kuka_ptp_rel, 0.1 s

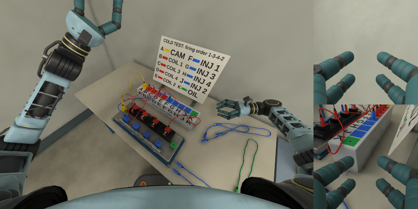R joints 24 61 -30 55 139 -87 -17, 474 -382 954, 24 90 -36, 97 -26 0, 30, tips 19 -23 131, 19 23 131, -19 23 131, -19 -23 131. L joints 41 46 -25 121 -5 6 92, 510 110 1420, 44 -67 60, 15 -61 -78, 30, tips 19 23 131, 19 -24 131, -19 -24 131, -19 23 131. Torso joints 766. Base. Head -2 52. Camera 135 5 1458, 61 -3 -79, -4 -100 1

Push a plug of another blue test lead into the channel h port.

R: PTP_REL {A1 0.45, A2 -0.27, A3 -0.25, A4 0.16, A5 -0.42, A6 0.35, A7 0.50}
R: GRIP(30.0)
L: PTP_REL {A1 -0.26, A2 -0.05, A3 0.27, A4 -0.95, A5 0.10, A6 0.95, A7 0.04}
L: GRIP(30.6)
SET_base({forward -11.4, left -12.6, turn_left 0.08})
